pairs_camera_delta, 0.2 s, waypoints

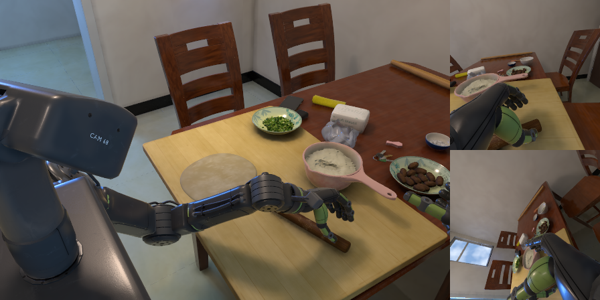R 331 71 583, -47 -56 68, 83 -3 56, 96, tips 15 -12 123, 21 106 124, 4 106 125, -13 107 122, -28 104 102. L 268 178 848, 53 79 31, -66 61 -44, 52, tips 15 -13 125, 21 -80 125, 4 -80 125, -12 -81 122, -27 -83 109. Camera 1498, -2 -81 -58

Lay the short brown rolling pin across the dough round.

R: position x=+0 y=+0 z=+0 rotation rx=+0.0 ry=+0.0 rz=-0.1 | L: position x=+0 y=+3 z=+1 grip=-9 thumb thumb_x=+0 thumb_y=-10 thumb_z=-1 index index_x=+0 index_y=+5 index_z=+0 middle middle_x=+0 middle_y=+2 middle_z=+0 ring ring_x=+0 ring_y=+3 ring_z=+0 little little_x=+0 little_y=+3 little_z=+0
